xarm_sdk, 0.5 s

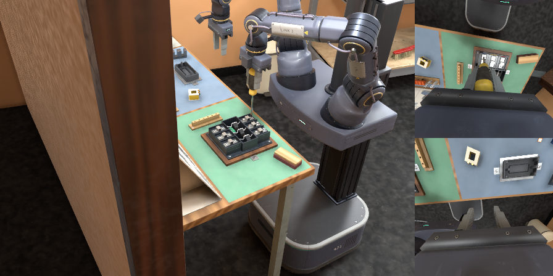R 339 -290 1028, 0 0 -100, 0 -100 0, 45. L 385 16 1060, 0 0 -100, -9 100 0, 29. Base. Camera 1146 1092 1915, -36 -67 -64, -88 48 0
right.set_servo_cartesian([339.3, -290.4, 1027.7, -179.8, 0.1, 0.2])
right.set_gripper_position(351)
left.set_servo_cartesian([385.2, 15.7, 1059.5, 179.9, 0.2, -174.9])
left.set_gripper_position(223)
base.move(0.0, 0.0, 0.0)

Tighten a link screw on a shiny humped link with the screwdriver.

right.set_servo_cartesian([339.4, -290.4, 1027.8, -179.8, 0.1, 0.2])
left.set_servo_cartesian([385.7, 16.7, 1064.3, 180.0, -0.3, -141.9])
left.set_gripper_position(2)
